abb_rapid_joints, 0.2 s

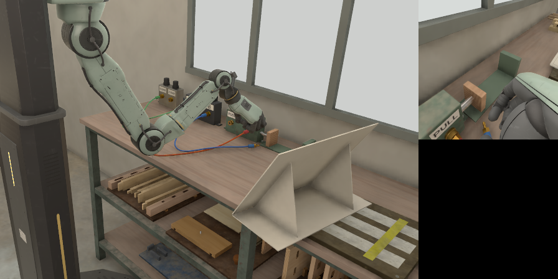R joints 15 22 107 -10 -93 63, 688 -161 89, 38 30 -87, 34 -92 -17, 13, tips 23 34 129, 23 80 130, 8 52 89, -14 48 80. Torso joints 585. Base. Camera -524 -1090 694, 66 63 -40, 70 -71 5
MoveAbsJ [14.6,22.1,106.9,-10.2,-93.3,62.6], vmax, fine, tool0;
g_MoveTo 13.3;
Set_thumb [22.6,33.5,128.9];
Set_index [23.1,79.5,130.4];
Set_middle [7.5,52.4,89.0];
Set_ring [-13.9,47.9,79.8];
Set_torso [585.0];
Set_base [0.0,0.0,0.0];

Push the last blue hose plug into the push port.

MoveAbsJ [18.5,21.0,104.5,-8.7,-87.0,58.3], vmax, fine, tool0;
Set_thumb [22.1,32.9,128.8];
Set_index [23.3,79.7,130.4];
Set_middle [7.5,52.5,89.3];
Set_ring [-13.9,47.9,79.7];
Set_base [0.2,0.0,0.0];
